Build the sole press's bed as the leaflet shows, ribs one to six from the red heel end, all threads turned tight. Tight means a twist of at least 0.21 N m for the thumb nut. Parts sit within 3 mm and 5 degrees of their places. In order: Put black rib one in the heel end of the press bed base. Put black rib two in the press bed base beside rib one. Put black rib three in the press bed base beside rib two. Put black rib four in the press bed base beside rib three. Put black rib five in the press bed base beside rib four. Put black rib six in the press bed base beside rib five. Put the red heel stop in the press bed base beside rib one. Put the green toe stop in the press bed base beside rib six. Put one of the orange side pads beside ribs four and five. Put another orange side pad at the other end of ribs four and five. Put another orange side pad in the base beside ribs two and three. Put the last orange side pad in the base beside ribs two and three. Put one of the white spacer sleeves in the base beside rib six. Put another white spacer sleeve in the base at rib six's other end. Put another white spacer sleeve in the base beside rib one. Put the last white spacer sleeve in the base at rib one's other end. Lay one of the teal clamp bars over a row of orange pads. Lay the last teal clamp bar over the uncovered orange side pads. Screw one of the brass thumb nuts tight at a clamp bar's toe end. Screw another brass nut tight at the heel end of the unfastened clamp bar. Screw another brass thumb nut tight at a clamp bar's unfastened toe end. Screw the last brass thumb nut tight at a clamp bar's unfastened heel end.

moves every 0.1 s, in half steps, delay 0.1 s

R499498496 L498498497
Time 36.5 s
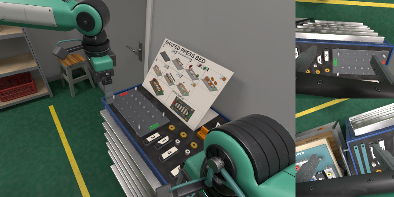C540 R528597275500600500452500588110e561555189 L467585353500600499452500588110e374528355

B501503502
B505510506
B511519511
R497500507 L499502506 B516528516
B520536522
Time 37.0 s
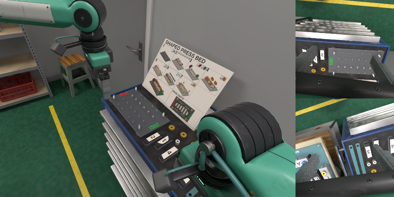C540 R527597283500600501450499587110e562555196 L463584359500600500450500587110e371529359

B523544526
B526550529
B528554532
B530557534
B530558534
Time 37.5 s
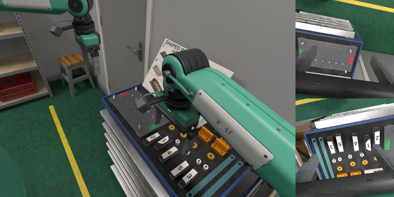C540 R516597326500600500441500581110e561555239 L445584394500600499441500581110e355529381

B530558534
B529555533
B527551531
B524546528
B521539523
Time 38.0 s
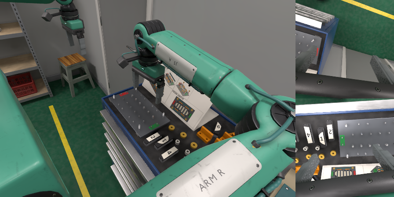C540 R499597371500600500431500573110e555555292 L420585430500600499431501573110e332529406

B517531519
B512522514
B507514508
hold
hold
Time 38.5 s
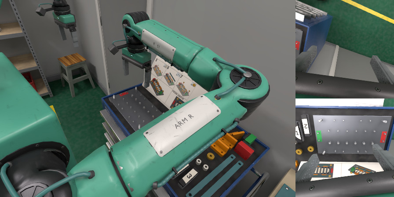C540 R490597390500600500427500569110e549555318 L408585445500600499427501569110e319528418

hold
hold
hold
hold
hold
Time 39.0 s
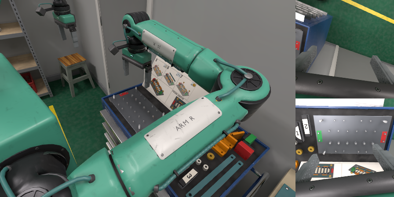C540 R490597390500600500427500569110e549555318 L408585444500600499427501569110e319529418

hold
hold
hold
E496500
E476500
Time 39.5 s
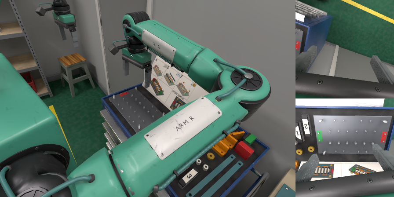C540 R491597390500600500427500569110e549555318 L408585444500600499427501569110e319528418

E445499
E413499
E391499
E386499
E399499
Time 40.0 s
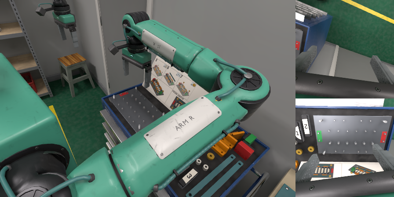C540 R490597390500600500427500569110e549555318 L408585444500600499427501569110e319528418

E430499
hold
hold
hold
hold
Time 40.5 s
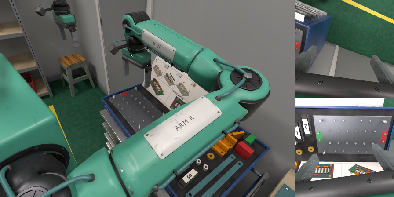C540 R490597390500600500427500569110e549555318 L408585444500600499427501569110e319528418

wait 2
R502500494
R509508487500502500500 L497498491
R517518475 L492498483
R533532454500504500500 L487498472
R546548437500508500495 L479498462
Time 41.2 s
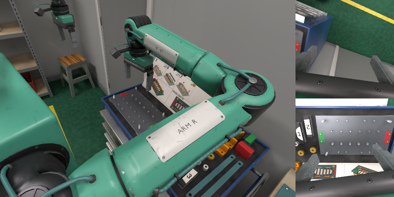C540 R493600386500600500428500570110e551557316 L407585442500600499427501569110e318529418

R555556428500510500500 L474498452
R557558425500510500485 L472496445
R557560425497508501500 L468498440
R554560426497508501484e530530412 L466500439
R555562428500510500500 L467500442
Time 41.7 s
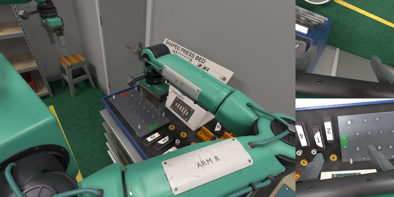C540 R508617367500600499434500575080e562567294 L400584429500600500427501569110e309538414

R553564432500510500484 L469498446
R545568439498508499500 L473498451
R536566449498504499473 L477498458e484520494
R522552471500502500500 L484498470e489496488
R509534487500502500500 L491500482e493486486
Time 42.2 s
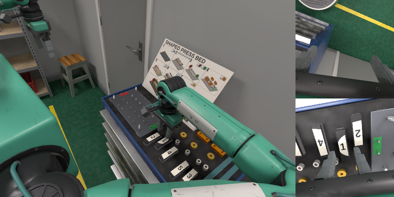C540 R521636351499600499440500580031e567577270 L392584415500600499428500569110e301549412

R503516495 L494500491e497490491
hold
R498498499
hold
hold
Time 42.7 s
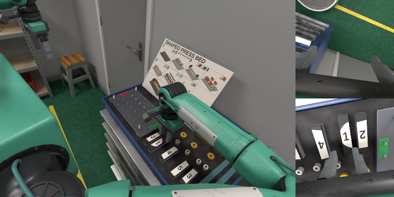C540 R521638351499600499440501580031e567578270 L392584415500600499428500569110e301548411

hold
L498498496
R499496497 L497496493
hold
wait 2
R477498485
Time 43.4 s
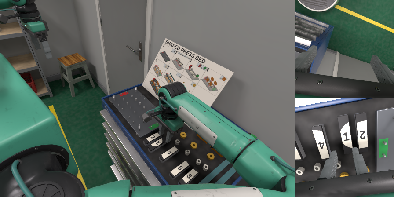C540 R521638350499600499440501580031e567578270 L391584414500600499428500569110e300548410

R454500472500500500494
R449506471
R458512477
R476510486
hold
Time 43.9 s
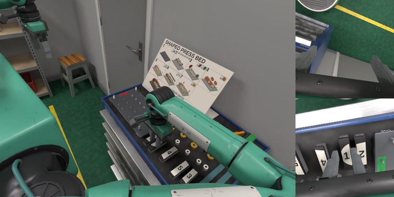C540 R510640345500600499440501580025e566580271 L391584414500600499428500569110e300548410

hold
hold
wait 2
R499514497500502500500
R499530497
R499532497
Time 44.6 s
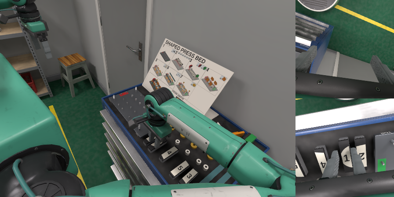C540 R510641345499600499441501581025e566580271 L391584414500600499428500569110e300548410

R501524496
R499512497
hold
hold
R499498497500500500486
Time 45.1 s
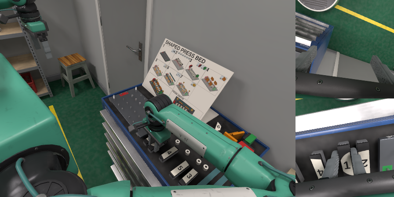C540 R510647345499600499441501581025e566583271 L391584414500600499428500569110e300548410

hold
hold
hold
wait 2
R498482499500502500500
R497460505500508500500
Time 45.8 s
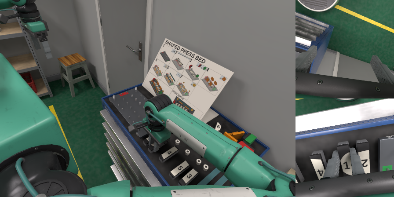C540 R510646345499600498441501581022e566583271 L391584414500600499428500569110e300548410

R488440526501532498500
R480432549501560498500e496464557 Le502498501
R476446566501578498500e491470575
R472466575501588498500e486486582
R471484577503592499500e481494583
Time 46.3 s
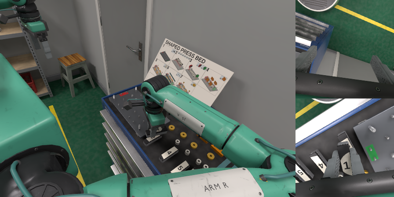C540 R507633355500600499478501598022e565576283 L391584414500600499428500569110e301548410

R471494577503594499500e476496580
R472498575501594498500e473500581
R470498574501594498500e470500578
R469498576501594498500e466498573
R471500577501594498500e465500571
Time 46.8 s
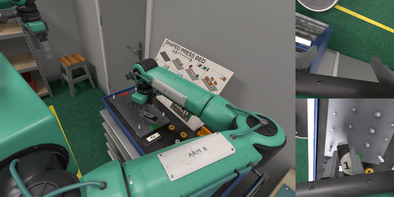C540 R499631377500600499563501578022e558575305 L391584414500600499428500569110e300548411

R472498575501592498500e462500568
R472496575501592498500
R472498575501594498500
R472498575501594498500
R472502575501594498500
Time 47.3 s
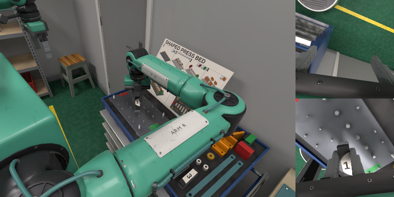C540 R491631399500600499600500499022e547575325 L391584414500600499428500569110e300548411

R472508575501592498500
R474516569501586498500
R477526559500578500500
R486530539500550500500
R494528516501522498500
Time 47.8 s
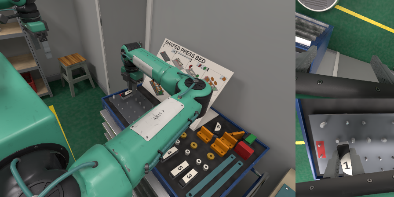C540 R483636421499600498562499422022e531578342 L391584414500600499428500569110e300548410

R500516500
L501498496
hold
R499498497
hold
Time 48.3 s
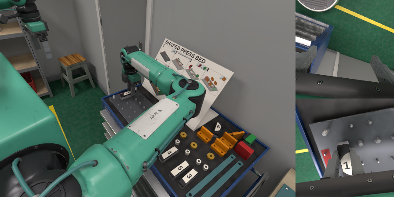C540 R482639422500600499558499419022e530579342 L391584414500600499428500569110e301548411

R499502497502500501500
R499504497503500502500
R501506498
R501508498
R499508497
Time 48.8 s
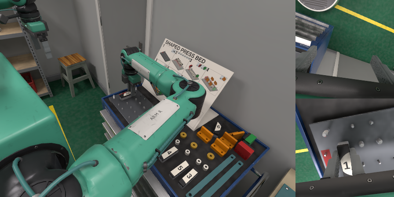C540 R482641422499600500558501419022e531580342 L391584414500600499428501569110e301548411

R499508497
R499508497
R499506497
R499502497
R501502496500500500510
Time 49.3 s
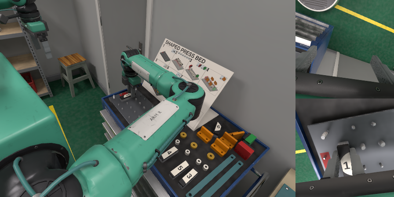C540 R482643422499600500558501419022e530582342 L391584414500600499428501569110e301548411

hold
hold
R499498497
hold
hold
R501482496
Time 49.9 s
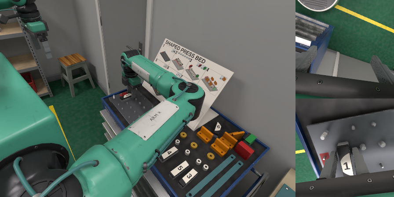C540 R482644422499600500558501419032e530582342 L391584414500600499428501569110e301548411

R502466489
R515462459
R530466429
R541478405
R544492394
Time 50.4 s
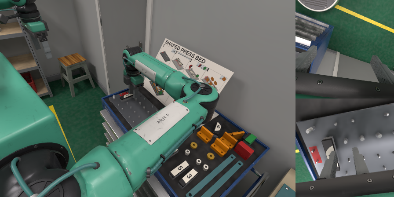C540 R487636411499600500558501419032e537578336 L391584414500600499428501569110e301548411

R545498393
R544500394
R542500393
R543498392e549490408
R544498390e544492402
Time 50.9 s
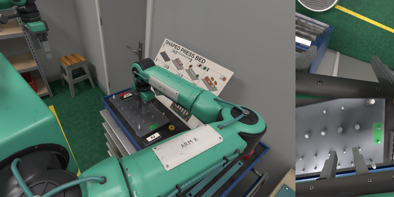C540 R500636380499600500558501419032e558577306 L391584414500600499428501569110e300548411

R544500394497498501500
R539506401
R534514412498500499503
R523520443
R510522473
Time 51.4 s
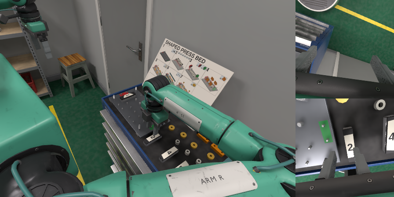C540 R509638357499600500559500419035e565578284 L391584414500600499428501569110e300548410

R503516492
hold
hold
hold
R499514494
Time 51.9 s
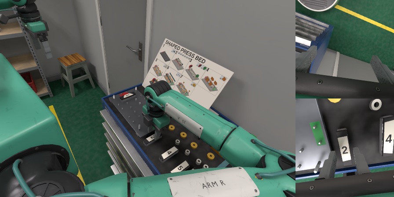C540 R510641356499600499559500419035e565579281 L391584414500600499428501569110e300548410

R499530497500502500500
R499532497
R499524497
R499512497
hold
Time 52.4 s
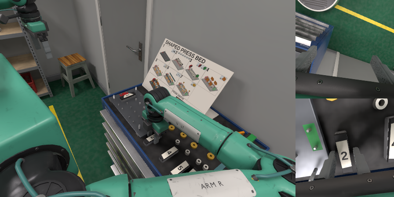C540 R510647355499600499558500418035e565583281 L391584414500600499428500569110e301548410

hold
R499498497503500499477
hold
R499498497500500500500
hold
hold
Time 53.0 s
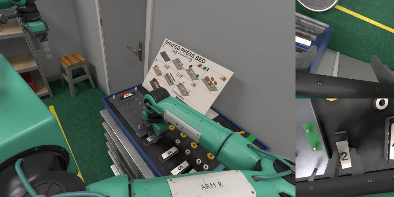C540 R510647355499600500558500418022e565583281 L391584414500600499428500569110e301548410

hold
R499482497
R496462499e500474507
R484438509
R470422521
R447438544
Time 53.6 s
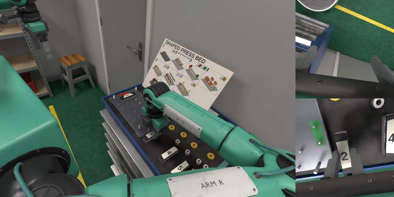C540 R508637357499600500558500418022e565576285 L392584414500600499428500569110e301548410

R429470563
R433490583
R444496595
R458498599
R467500600
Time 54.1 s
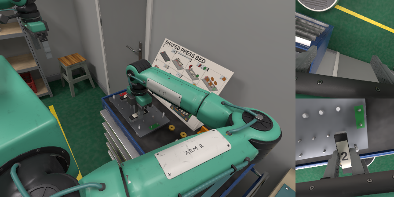C540 R491631379500600499558499418022e554575314 L391584415500600499428500569110e301548410

R473502602
R476506604
R480518595e446508570
R484530578e451512556
R491532547
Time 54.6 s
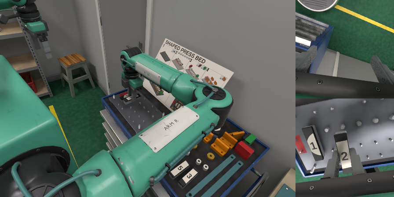C540 R484634407499600499558499418022e539576334 L391584415500600499428501569110e301548410

R499530516
R504516501
hold
hold
hold
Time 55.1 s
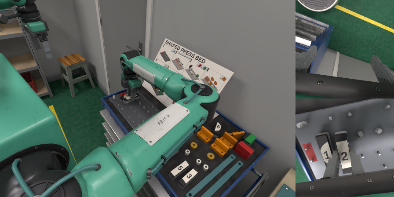C540 R483640411499600500558500418022e538579335 L391584414500600499428500569110e301548410

hold
R499502497
R501506496
R502508497
R501508498
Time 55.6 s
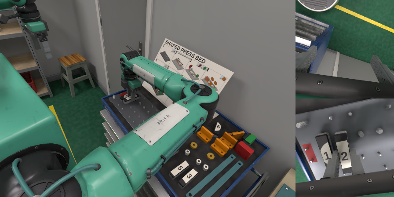C540 R483641411499600500558500418022e538579335 L391584414500600499428501569110e301548410

R499508497
R499508497
R501508496
R501508496
hold
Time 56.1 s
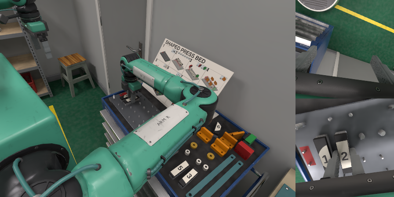C540 R483643411499600500558500419022e537581335 L391584414500600499428501569110e301548410

R499500497499500502510
R499500497499500502505
hold
hold
hold
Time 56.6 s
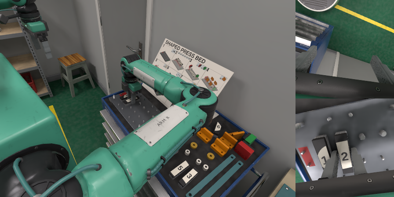C540 R483644411499600499558500418027e537582335 L391584414500600499428501569110e301548410

hold
R499482497
R503466492500498500500
R520458466500484500500
R539460434500468500500
R551472412502460501500
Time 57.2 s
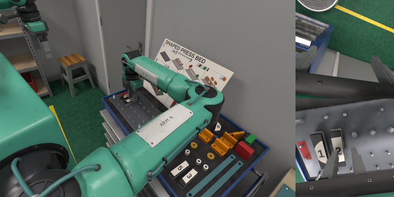C540 R486637406499600499565500424027e540578333 L391584415500600499428501569110e301548410

R556488401500456500506
R558496397500452500500
R559498400500452500509
R559500400500452500500
R557500399497452501508
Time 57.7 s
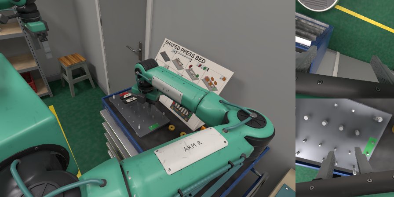C540 R502635380499600500591501458041e557576308 L391584414500600499428501569110e300548411

R559500397497452501500
R559500397500452500508e527494386
R557500399500452500500
R559498400500452500509
R559500400499452502500
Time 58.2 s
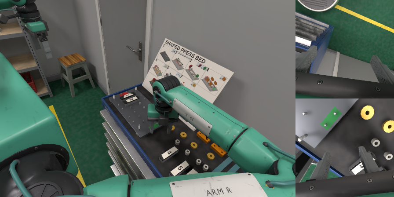C540 R520635350499600500600500508066e567576269 L391584414500600499428501569110e300548411

R559500400499452502508
R557500399500452500500
R557502399500454500508
R553508406498456499500
R547514418498460499516
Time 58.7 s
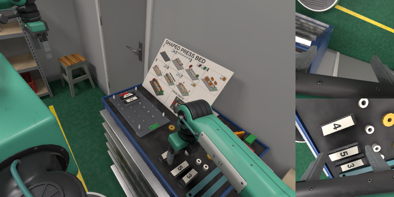C540 R535636325499600500588501547082e563577239 L392584414500600499428501569110e301548411

R531518446499474502500
R516520472499486502500
R505512489
hold
hold
